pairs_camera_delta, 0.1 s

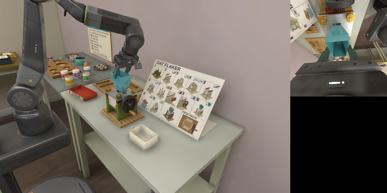R -121 -112 905, -35 58 73, -76 29 -59, 57. Base. Camera 1431, 2 -88 -47

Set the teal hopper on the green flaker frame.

position x=-1 y=+0 z=+1 rotation rx=+0.1 ry=+0.0 rz=+0.1 grip=-5 | base forward=+0 left=+0 turn_left=+0.0
